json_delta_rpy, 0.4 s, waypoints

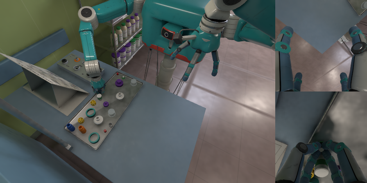R 504 -268 878, 0 1 -100, 24 97 1, 7, tips 0 -10 123, 11 0 123, 0 11 124, -11 0 123. L 433 177 1279, 0 1 -100, 0 -100 -1, 126, tips 0 73 123, 73 0 123, 0 -73 123, -73 0 123. Base. Camera 825 184 1578, -52 -28 -81, -52 85 3

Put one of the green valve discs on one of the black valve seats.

{"right": {"position": {"x": -0.7, "y": -1.0, "z": 29.4}, "grip": 0.00, "thumb": {"thumb_x": 0.0, "thumb_y": 10.5, "thumb_z": -5.5}, "index": {"index_x": -13.5, "index_y": 0.0, "index_z": -7.2}, "middle": {"middle_x": 0.0, "middle_y": -15.4, "middle_z": -8.6}, "ring": {"ring_x": 14.5, "ring_y": 0.0, "ring_z": -7.5}}, "left": {"position": {"x": -0.3, "y": 0.0, "z": 0.1}, "thumb": {"thumb_x": 0.0, "thumb_y": 0.1, "thumb_z": 0.0}}}
